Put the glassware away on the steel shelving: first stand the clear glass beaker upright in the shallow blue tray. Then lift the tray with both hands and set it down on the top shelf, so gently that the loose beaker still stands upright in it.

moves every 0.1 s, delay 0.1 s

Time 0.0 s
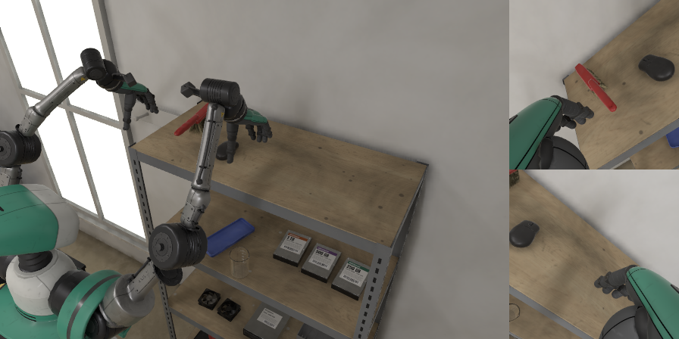C536 R493638462500600501552500586096t515488623i521606624m504606625r487607622l472604602e460659399 L417645513500600500449500414096t515512623i521394624m504394625r487393622l472396602e339650480

hold
R503505497500501499500 L501504498500499499500
R509514493500503498500 L502511494500498498500
R516526487501504497500 L504519489499497497500
R520535482501505496500 L505525485499496496500
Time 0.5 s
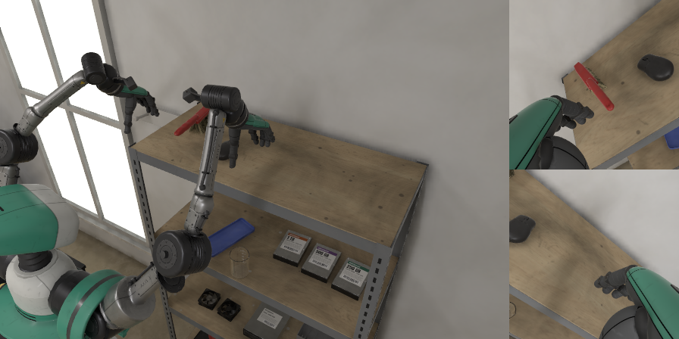C536 R495642460502600501554498584096t515488623i521606624m504606625r487607622l472604602e463661396 L418649511502600500450501413096t515512623i521394624m504394625r487393622l472396602e337650481

R522542480502505496500 L507529483499495495500
R521546480503504496500 L507531483499495494500e482502511
R517550481505503495500 L506532483499495494500e486504512
R513551482507501495500 L506533483500494494500e489504509
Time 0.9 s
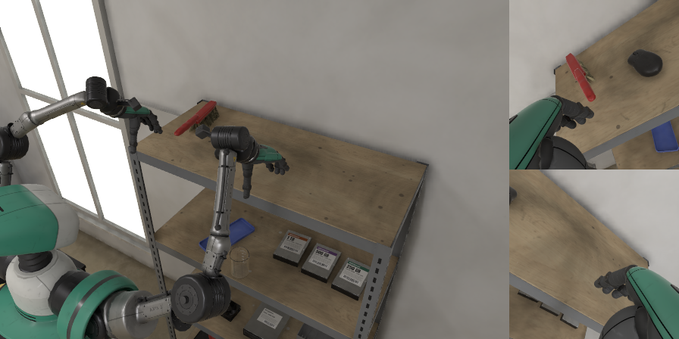C536 R505660452508600504559492580096t515488623i521606624m504606625r487607622l472604602e473675380 L421661504510600499456504410096t515512623i521394624m504394625r487393622l472396602e328650485

R508553483508499495500 L507535483499494494500e492502505
R504554484510497495500 L508536482499494494500
R498555486512494495500 L509537482499494494500
R493555488514492495500 L510539482499493493500
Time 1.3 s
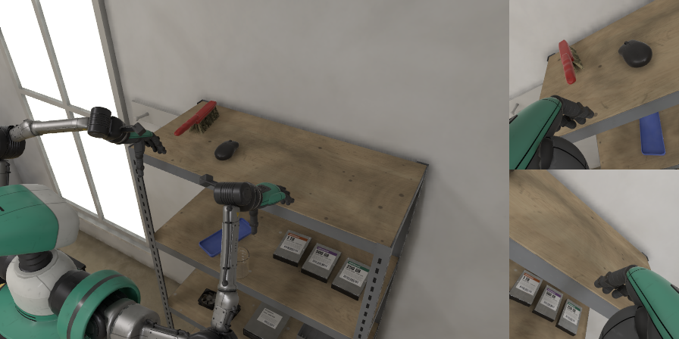C536 R508683446516597518556476579096t515488623i521606624m504606625r487607622l472604602e478700364 L424676497518598500465506407096t515512623i521394624m504394625r487393622l472396602e324651488

R490554490514490496500e480577473 L511541483499493493500
R487552493514489496500 L511541485499493493500
R487551495515489496500 L512540487499494493500e513505505
R489552499515488496500 L514540489499494493500e517506506
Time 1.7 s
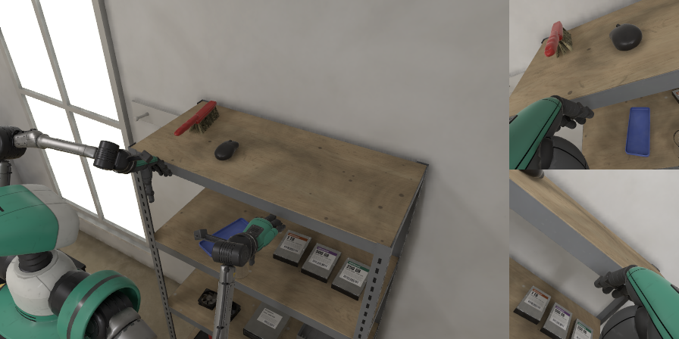C536 R504702443519591537544458579096t515488623i521606624m504606625r487607622l472604602e470732353 L429691491527596501474508404096t515512623i521394624m504394625r487393622l472396602e326651488

R492554504514488496500 L516540491498494493500
R497554510512488496500 L517539494498493493500
R503552517510489496500 L518538497499493494500
R509549524507490497500 L519535499499494494500
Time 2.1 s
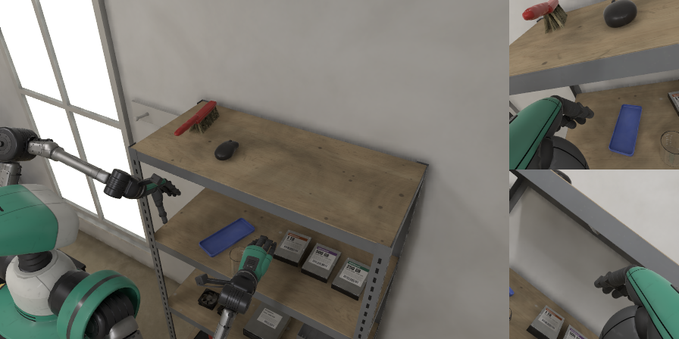C536 R501727446517578560525438574096t515488623i521606624m504606625r487607622l472604602e451758351 L436710486538593502485508402096t515512623i521394624m504394625r487393622l472396602e334653489

R515544531503492498500 L519533501499495494500
R520538537500493499500 L518531502499495494500
R522532541496495500500 L519531503499495494500
R521530543492496502500 L520532505499495495500e526517504
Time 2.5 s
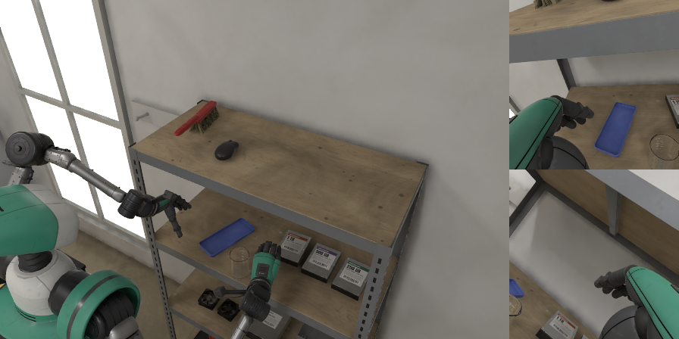C536 R507744461511575565515434574096t515488623i521606624m504606625r487607622l472604602e450764356 L444724486545589504493508401096t515512623i521394624m504394625r487393622l472396602e344656488

R519528544488497504500 L523534507498495494500e529529515
R518527545485498506500 L525536508498495494500e530540523
R517524543483499507500 L525536509499494493500e529546524
R516522538483500507500 L524535509499494493500e526549521
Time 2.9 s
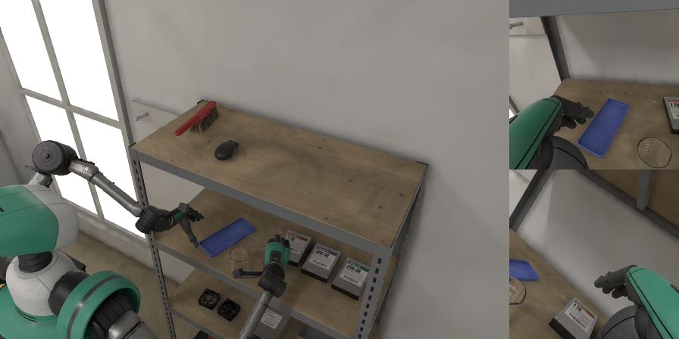C536 R515757479502586550515450585096t515488623i521606624m504606625r487607622l472604602e467754365 L455739489551586505501505400096t515512623i521394624m504394625r487393622l472396602e356667493

R515518534483500507500e521491553 L524533509499495494500e523550516
R513516533483500508500e512501562 L524533508498495494500e521549511
R510515533483500509500 L523533509498495494500e518548507
R510514532483501508500 L522531509499495494500e517547502
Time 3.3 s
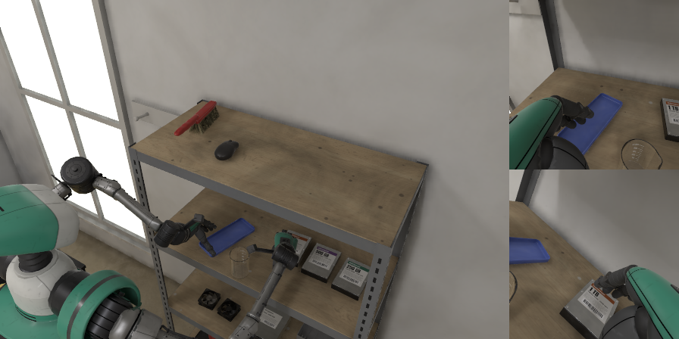C536 R519766494490596528518474595096t515488623i521606624m504606625r487607622l472604602e477748386 L466753492558581507509502400096t515512623i521394624m504394625r487393622l472396602e367688499

R509513528485501507500 L519527507499496495500e513542500
R507510522488500505500 L515522505499497496500e509536498
R504504514492500503500 L509513503500498497500e506523498
L503506500
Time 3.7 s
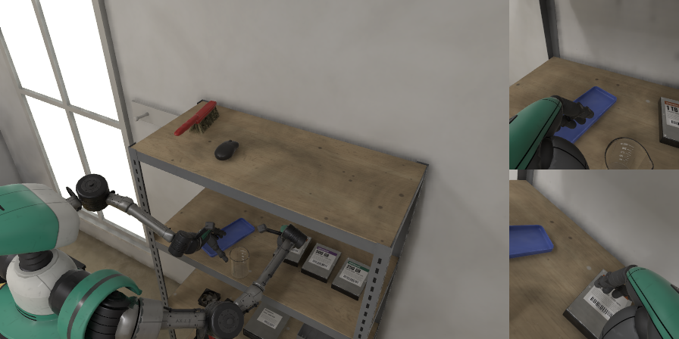C536 R522771504480598508519496598096t515488623i521606624m504606625r487607622l472604602e478742410 L473764495563578509515500401096t515512623i521394624m504394625r487393622l472396602e372706500

L500500499500499499500
L500498499
hold
hold
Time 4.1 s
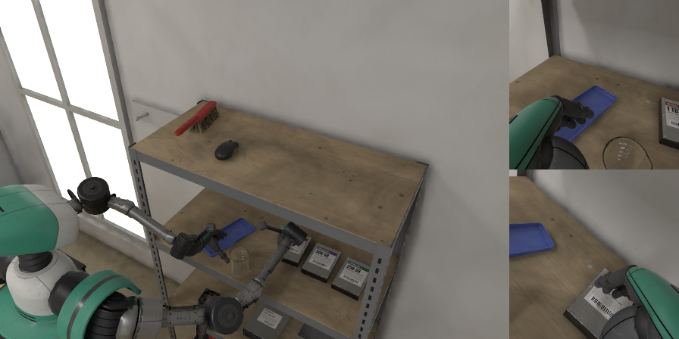C536 R522771505480598507519497598096t515488623i521606624m504606625r487607622l472604602e478741414 L474764495563577510516500401096t515512623i521394624m504394625r487393622l472396602e373709499

R500500501 L508510501e504515496
L517521501e509532490
L522528501e510540485
L523530502e511539480
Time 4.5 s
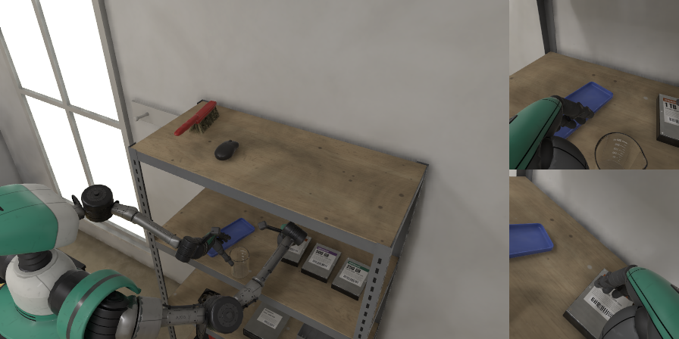C536 R522771505480598507519497598096t515488623i521606624m504606625r487607622l472604602e478741414 L478770496563577510516500401096t515512623i521394624m504394625r487393622l472396602e375715497

L519525503e510531480
L514518502e507522483
L507509502e504513490
hold
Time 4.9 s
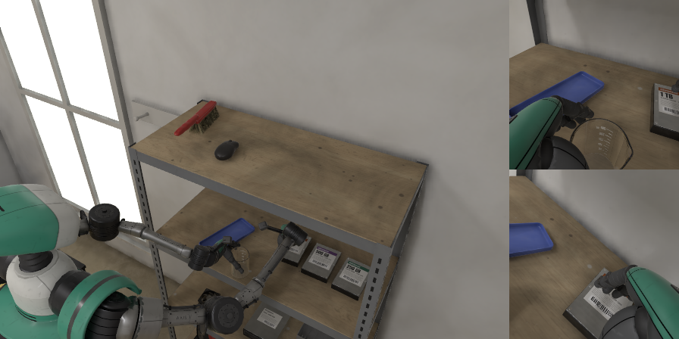C536 R522772505480598507519497598096t515488623i521606624m504606625r487607622l472604602e478741414 L486779496563577510516500401096t515512623i521394624m504394625r487393622l472396602e379728489

L500500500
hold
Lt500498501i500502501m500503500r500503500l500502501
Lt500492501i500508501m500508500r500508500l500506503
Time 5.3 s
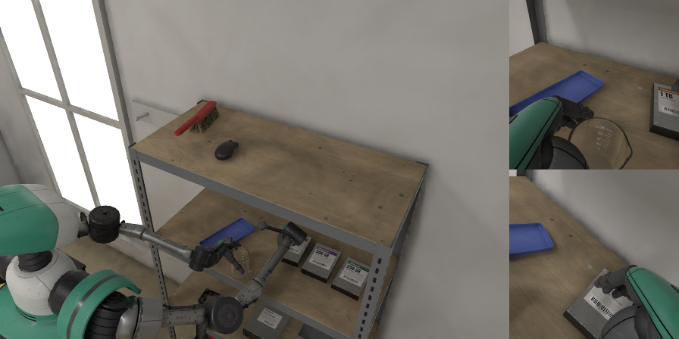C536 R522771505480598507519497598096t515488623i521606624m504606625r487607622l472604602e478741414 L486780497563577510516500401096t515512623i521394624m504394625r487393622l472396602e379729488

Lt500489501i500511501m500512500r500512500l500508504
L499499500t500488500i500512500m500512500r500512500
Lt500488500i500511500m500512500r500512500l501505502
Lt500488500i500511500m500512500r500512500l501507503
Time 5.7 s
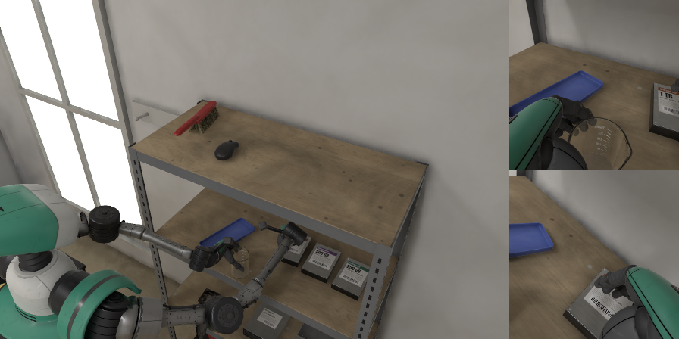C536 R522772505480598507519497598096t515488623i521606624m504606625r487607622l472604602e478741414 L486779497564577510516500401075t515499624i521408625m504408625r488407622l472404606e379729489

Lt500496500i500501500m500501500r500506500l500509503
Lt500490500i500503500m500500499r500503500l500508502
Lt501482499i500507500m500502499
Lt501478498i500511500m500506500
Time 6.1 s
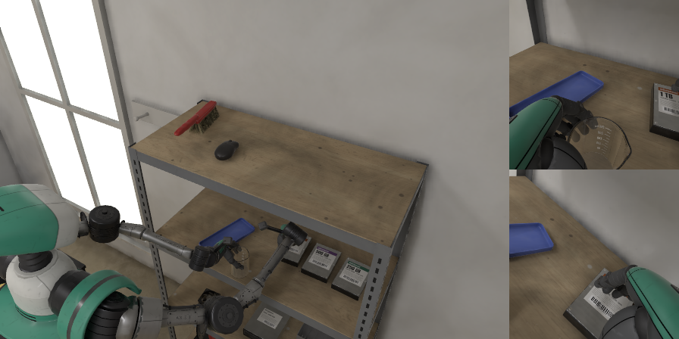C536 R522772505480598507519497598096t515488623i521606624m504606625r487607622l472604602e478741414 L486779497563577510516500401064t515492624i521413625m504412625r488416622l473414610e379729489

L500498500t501480498i499512500m500507500r500503500
L498492504500499500500t501479497i499514499m500509499l500502500
L496485510500498500500r500504500
L492482520500494500500
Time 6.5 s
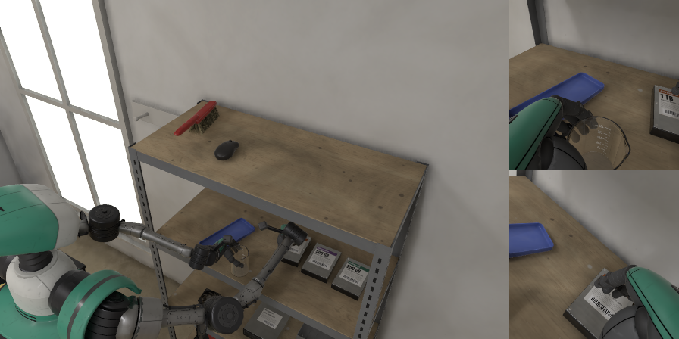C536 R522772505480598507519497598096t515488623i521606624m504606625r487607622l472604602e478741414 L486777498563577511517500401062t515490624i521414625m504413625r487417622l473416610e379729489

L487481530500491500500
L484484539500488500500
L482489544500486500500
L481494546500485500500
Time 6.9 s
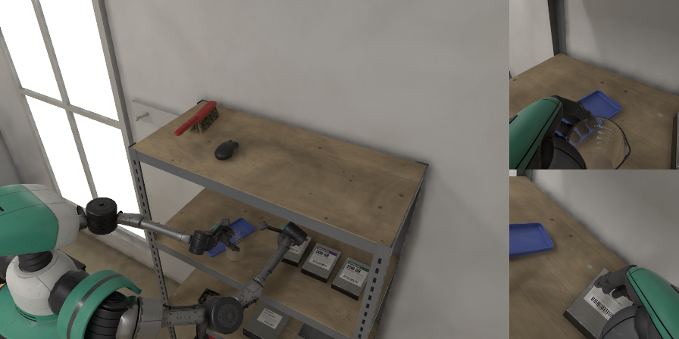C536 R522772505480598507519497598096t515488623i521606624m504606625r487607622l472604602e478741414 L480771512561577520530500405062t516491624i521414625m504413625r487417622l473417610e376725494

L481498545500485500500
L483501540500487500500
L485503535500489500500
L488504527500492500500
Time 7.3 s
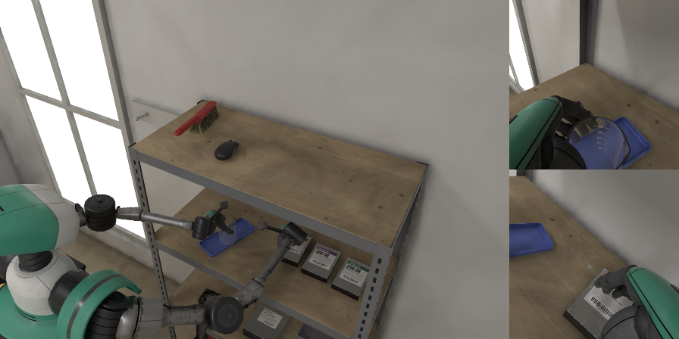C536 R522772505480598507519497598096t515488623i521606624m504606625r487607622l472604602e478741414 L473770530556577531549500413062t516491624i521414625m504413625r487417622l473417610e375724497

L491504519500494500500
L495502510501496500500
Lt500478498m501507500
hold
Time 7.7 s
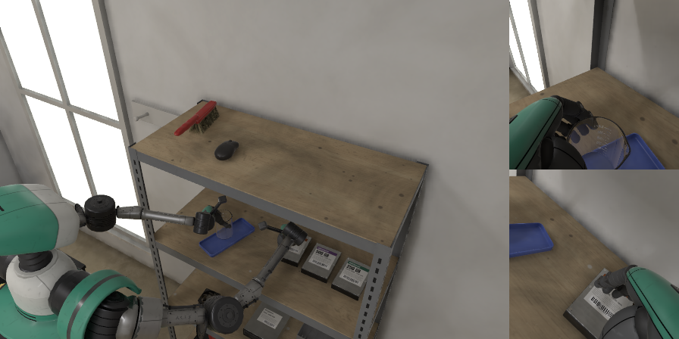C536 R522772505480598507519497598096t515488623i521606624m504606625r487607622l472604602e478741414 L470772538554577535555500417062t516491624i521414625m504413625r487417622l473417610e374725497

hold
hold
hold
L501504500499500502500
L503509499498500504500
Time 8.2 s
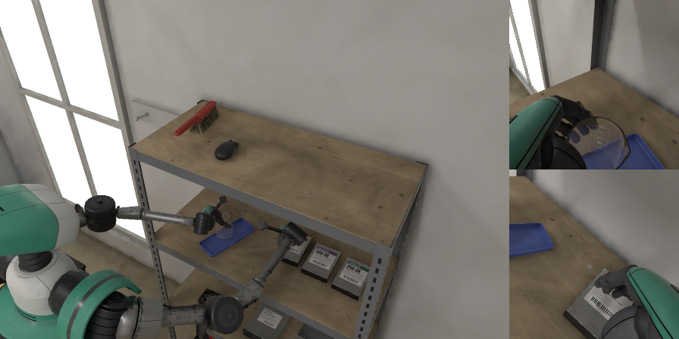C536 R522772505480598507519497598096t515488623i521606624m504606625r487607622l472604602e478741414 L470772538554576536555500417062t515491624i521414625m504413625r487417622l473417610e374725496

L503512498498500503500
L501512498499500502500
L500510499499500501500
L500508499
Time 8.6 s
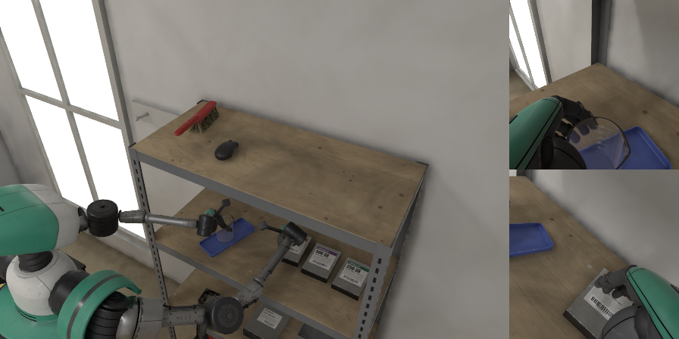C536 R522772505480598507519497598096t515488623i521606624m504606625r487607622l472604602e478741414 L471776537550579534555501417062t515491624i521414625m504413625r487417622l473417610e377726492

L499504500
hold
hold
hold
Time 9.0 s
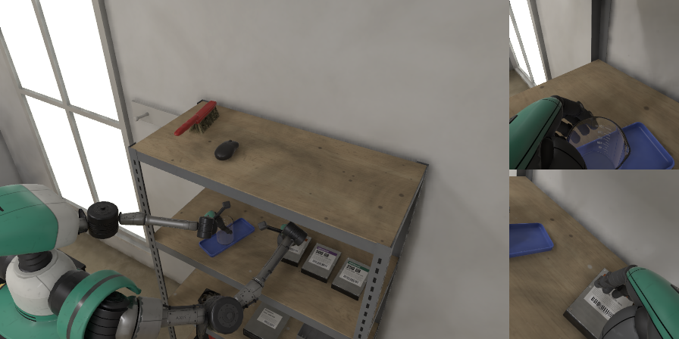C536 R522771505480598507519497598096t515488623i521606624m504606625r487607622l472604602e478741414 L471778537550580534555501417062t515491624i521414625m504413625r487418622l473417610e378727492

Lt500489500i500506500m500504500r500501500
L500500500t499500500i499500500m500501500r500500501
Lt500501500i500499500m500499500r500499500l500499500
Lt500501500i500498500m500498500r500498500l500498500
Lt500501500i500498500m500497500r500497499l500497500
L499500500t500502500i500497500m500497500r500497500l501500501
L493500497500500501500t500508500i500493500m500492500r500489500l500493498
L486500495500500502500t500513500i500488500m500488500r500485500l500488496
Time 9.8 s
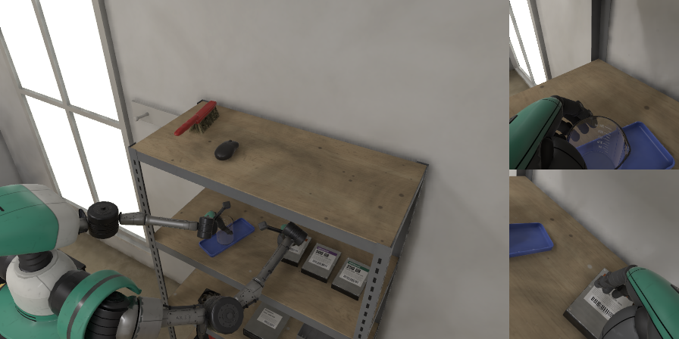C536 R522772505480598507519497598096t515488623i521606624m504606625r487607622l472604602e478741414 L470779537550580534555501417070t515495624i521410625m504409626r487414622l473413610e377727492

L479505494499499505500t500516499i500488500m500486500r500483500l499485493
L476511493498499508500r500491500
L480514488498499509500i500495499r500494499l499491496
L487512483499499509500
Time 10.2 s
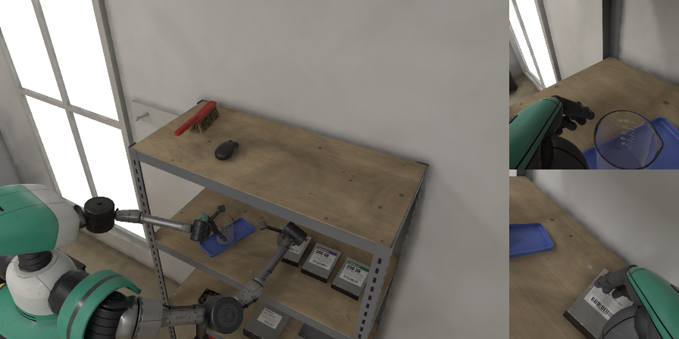C536 R522771505480598507519497598096t515488623i521606624m504606625r487607622l472604602e478741414 L461782534543584533556504417096t516512623i521396625m504394626r487396622l472401605e373728498

L494509482499499507500e504507493
L499505484499499504500
L500502490499499502500
hold
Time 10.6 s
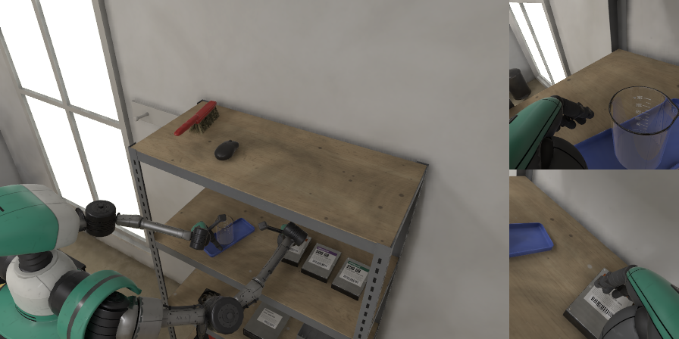C536 R522772505480598507519497598096t515488623i521606624m504606625r487607622l472604602e478741414 L459785527535588532557508418096t515512623i521395624m504394626r487393621l472396602e373730496

hold
hold
hold
hold
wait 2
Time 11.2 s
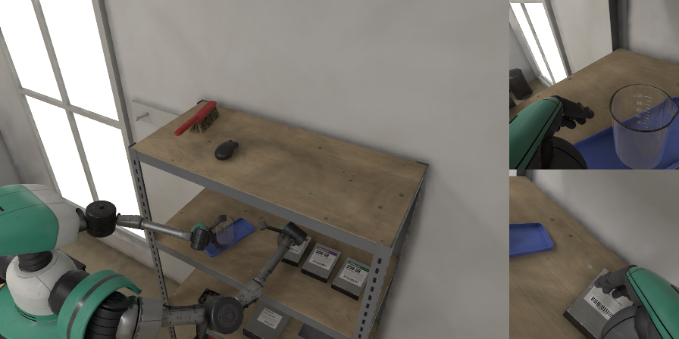C536 R522772505480598507519497598096t515488623i521606624m504606625r487607622l472604602e478741414 L459785527535588532557508418096t515512623i521395624m504394626r487393621l472396602e374730496

hold
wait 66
L499507499
L499514499
L500515499
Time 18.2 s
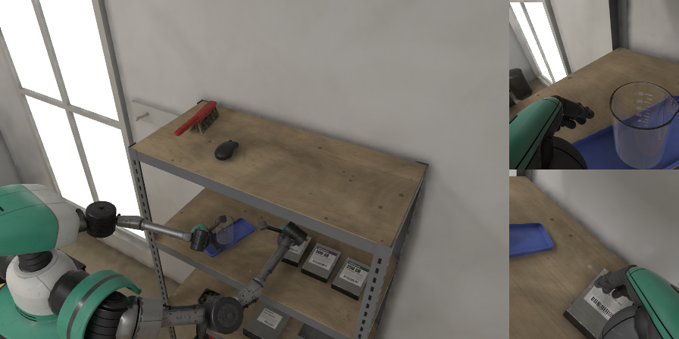C536 R522772505480598507519497598096t515488623i521606624m504606625r487607622l472604602e478741414 L459787527535588532557508418096t515512623i521395624m504394626r487393621l472396602e374730496

L500513499
L500509500
L500507501
hold
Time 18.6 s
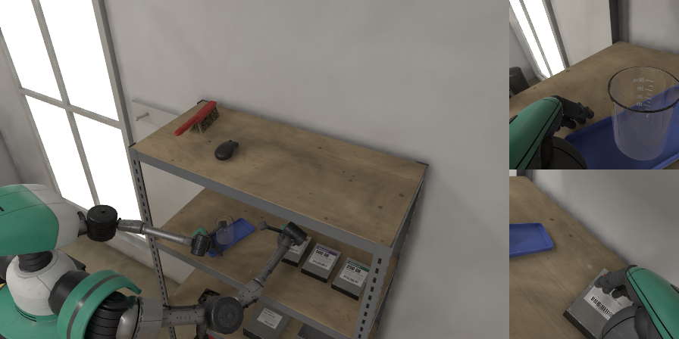C536 R522772505480598507519497598096t515488623i521606624m504606625r487607622l472604602e478741414 L459792527535588532557508418096t515512623i521395624m504394626r487393621l472396602e374733494

L499501500
hold
hold
hold
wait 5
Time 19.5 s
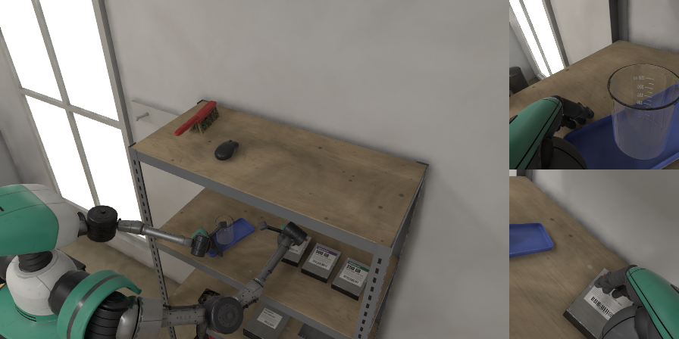C536 R522772505480598507519497598096t515488623i521606624m504606625r487607622l472604602e478741414 L459793527535588532557508418096t515512623i521395624m504394626r487393621l472396602e374733494

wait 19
Lt500490502i500506501m500505500r500507500l500504502
L500499499i500511501m500511500r500512500l501508504
Lt500491501i500511500m500511500r500512500l501508504
L500499500t500496501i500499500m500498500r500501500l500502501
Lt500488502i499498501m500496500r500496500
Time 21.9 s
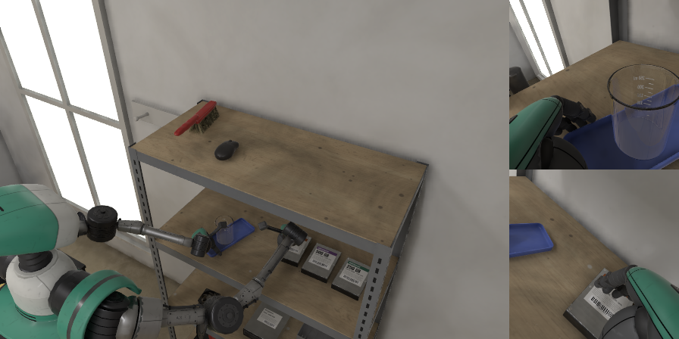C536 R522772505480598507519497598096t515488623i521606624m504606625r487607622l472604602e478741414 L459793527535588532557508418088t515506624i521403626m504402626r487404621l472403606e374733494

Lt500481502i499503501m500499500r500495500
Li499509502m500505500r500502501
Lt501485501i499511502m500508500r500505501l500501501
Lm500509500
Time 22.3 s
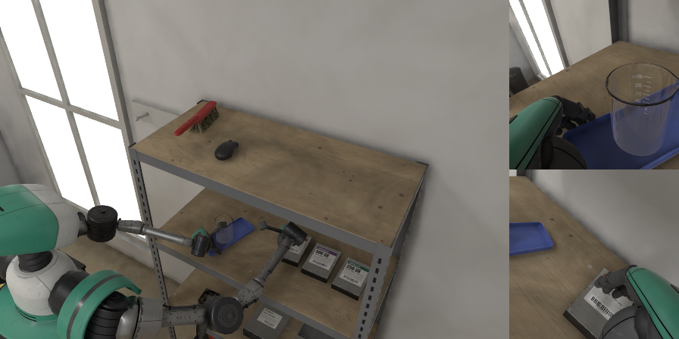C536 R522772505480598507519497598096t515488623i521606624m504606625r487607622l472604602e478741414 L459793527535588532557508418086t515500625i521400626m504397625r487399621l472401605e374733494

L500500500500501500500l500497499
L500500500500503500500i499507502l501500500
L499500500499507500500l501501501
L499500501499511500500
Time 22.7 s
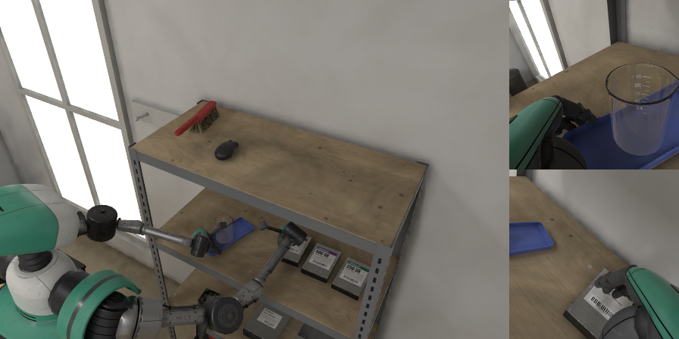C536 R522772505480598507519497598096t515488623i521606624m504606625r487607622l472604602e478741414 L459793527535588532555508417084t516500625i521403627m503398625r487401622l472401605e374733494

L499500502499514500500t498486500i499506501
L499501502499515500500m502508500r501504500l500498499e481502519
L499500502499516500500
L500500501500517499500
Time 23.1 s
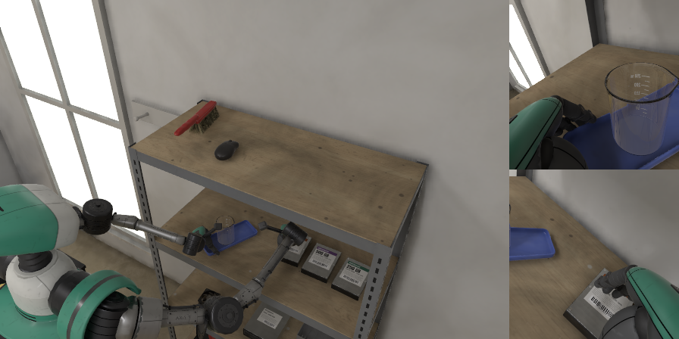C536 R522772505480598507519497598096t515488623i521606624m504606625r487607622l472604602e478741414 L459793527540588525539508408084t517500625i521403627m503399625r487401622l472402605e367733502

L500500501500517499500t497485501m501508501l500498499
L499500501499516500500
R499500500 L499500501499516501500
R493503504 L500500502499517500500
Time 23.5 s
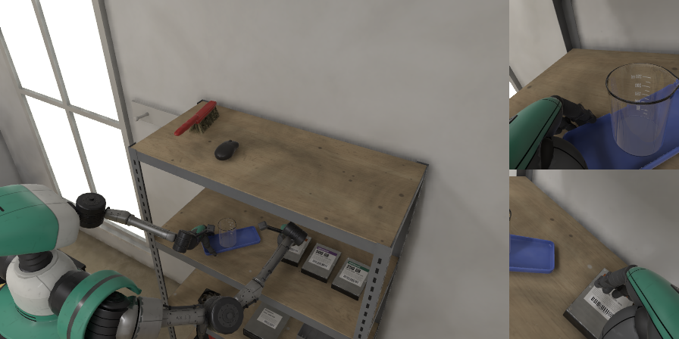C536 R522772505480598507519497598096t515488623i521606624m504606625r487607622l472604602e478741414 L458793527545588515516508402084t516500625i521403627m504399626r487401621l472399604e360732509

R485507509 L500500502499517500500
R475513514 L499500502500517500500
R469516518 L499500501500516500500
R464518521 L500500502499515500500
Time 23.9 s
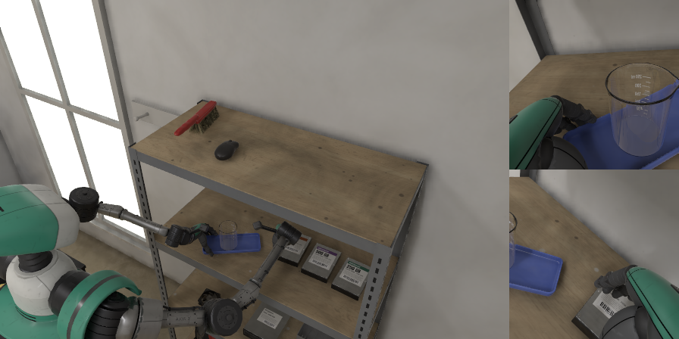C536 R517774508480598507519497598096t515488623i521606624m504606625r487607622l472604602e477744413 L458793527547588503492508401084t516500625i521403627m504399626r487401621l472399604e353730514

R463518522 L500500502499514500500
R466517520 L500500501500511500500
R471514517 L500500500500508500500
R477511513
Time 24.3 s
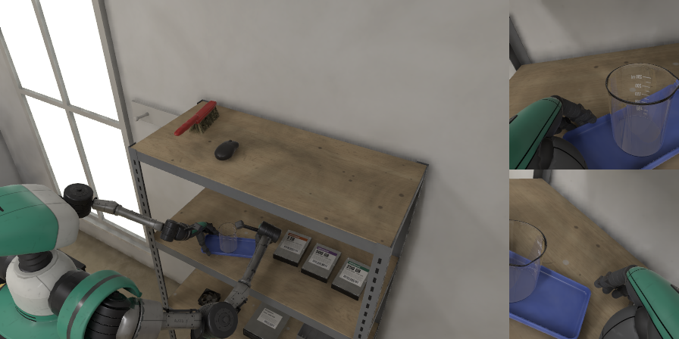C536 R502782517480598507519497598096t515488623i521606624m504606625r487607622l472604602e473750415 L458793527547588494473508404084t516500625i521403627m504399626r487401621l472399604e348728517

R484508509
R492504504
R497501501
hold
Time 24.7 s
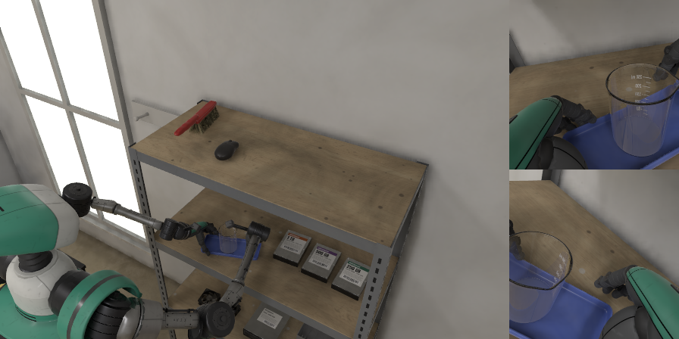C536 R495785521480598507519497598096t515488623i521606624m504606625r487607622l472604602e471752416 L458793527547588493469508405084t515500625i521403627m504399626r487401621l472399604e347728517

hold
R501506502
R502513504 Lt497486501m502508500r502505501l500499499
R501515503
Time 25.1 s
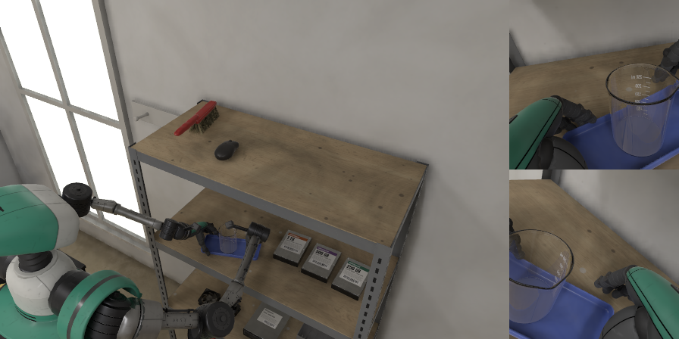C536 R495787522480598507519497598096t515488623i521606624m504606625r487607622l472604602e471752417 L458793527547588493470508405084t515500625i521403627m504399626r487401621l472399604e347728517

R500513501 Li499505501l500497499
R500510500 Lr501504501
R500507500
Lt499485501r500503501
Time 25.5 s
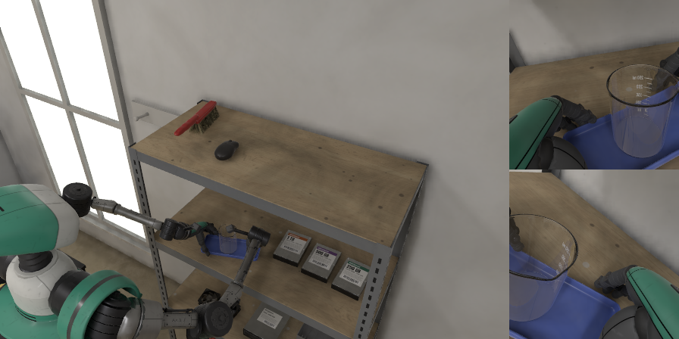C536 R495792522480598507519497598096t515488623i521606624m504606625r487607622l472604602e469754418 L458793527547588493470508405084t514501625i521403627m504399626r488401622l472396602e347728517

hold
hold
R500499500t500503501i500498501m500497500r500497500l500498501
R500497500t500508501i500492501m500491500r500492500l500494503 Lt500485501i498504501r501503500
Rt500512501i500489501m500487500r500488500l500492504
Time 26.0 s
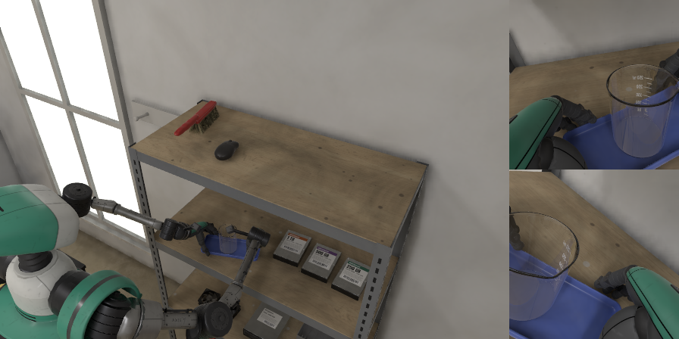C536 R495792522480598507519497598096t515489623i521604625m504605625r488604622l472603603e469754418 L458793527547588493470508405084t514501625i521403627m504399626r487401622l472396602e347728517

Rt500501500i500498500m500499500r500493500l500495503
Rt500505502i500498501m500502500r500499500
Rt500513504i500495502m500500501r500499500
Rt500518504i500492502m500497501r500497500
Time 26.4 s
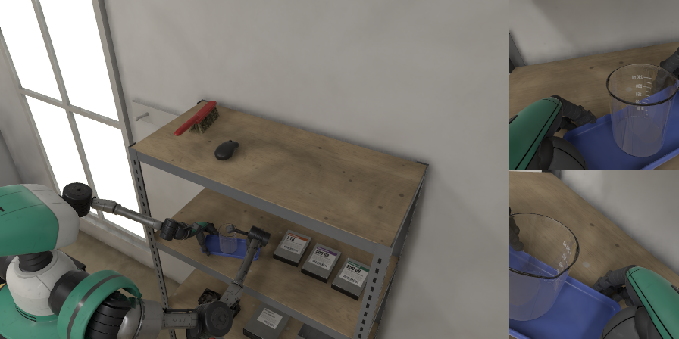C536 R495792522480598507519497598092t515493624i521598626m504600625r487598622l472596607e469754418 L458793527547588493470508405084t515500625i521403627m504399626r487400622l472396602e347728517

Rt501516503
Rt501516503i499490501m500496500
R500499500 L500499500
R500496500r500495501 L500496500
R500491500t500516503m500497500 L500492500499501501500t500486501m501509501r500504501
R500487500 L500487499
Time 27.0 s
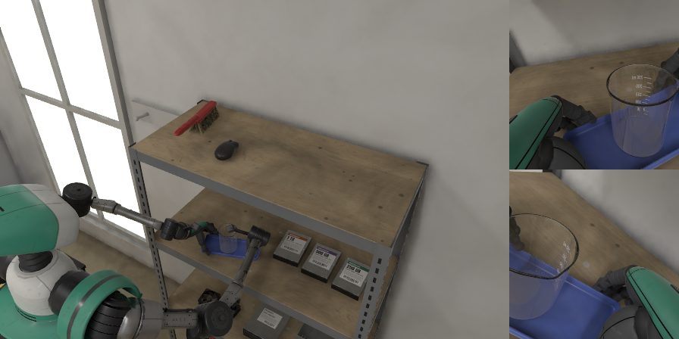C536 R495792522480598506519498598089t515494625i521598626m504598626r487598621l472596607e470753418 L458792527547588493470509405084t515500625i521403627m504399626r487400622l472396602e347728517

R500485500 L500485499
R500489500i500492501r501497500 L499490499
hold
hold
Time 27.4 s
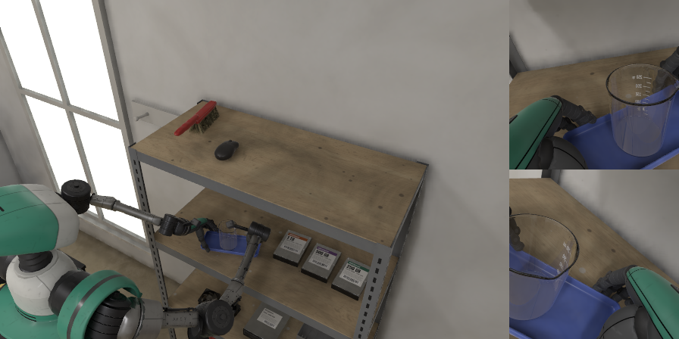C536 R495787522480598506519498598090t515493625i521597626m504598626r487597622l472596607e470752418 L458788527547588492469508405084t515500625i521403627m504399626r487400622l472396602e346725518

hold
R500497500 L500497500
R500490500e498493500 L500490500e498496499
R500481500e495486501 L499481500e498489498
R499473500e493481502 L499474500e498481497
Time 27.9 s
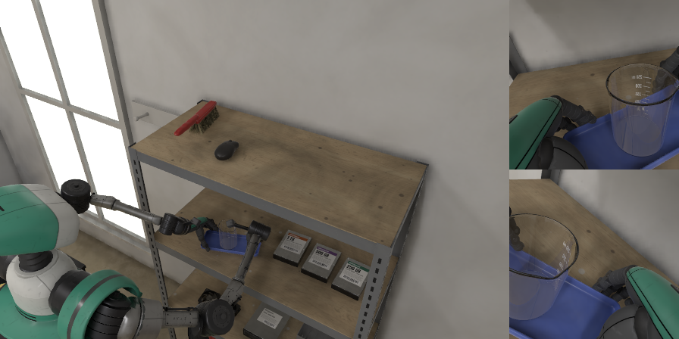C536 R495785522480598506519498598089t515494625i521597626m504598626r488598621l472596607e470751418 L459786527547588492469508405084t515500625i521403627m504399626r487401622l472396602e346725518

R499474499e494481502 L499475499e499479498
R499478500501500499500e495482502 L499479499e499481498
R500481500e495483501 L500481499e500482498
R500481501e495482502 L500481500e500482498
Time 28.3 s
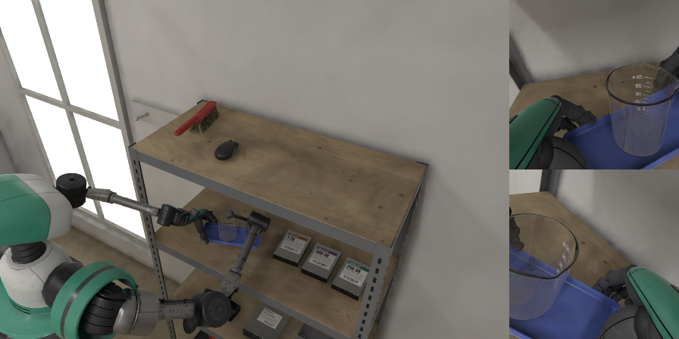C536 R495775522480598506519498598089t515494625i521598626m504598626r488598621l472596607e468743420 L458775527547588492469508405084t515500625i521403627m504399626r487401622l472396602e345717517

R500483500e495483502 L500483500e500482498
R500488500e494487501 L499489500e500487498
Re496496501 L499497499
hold
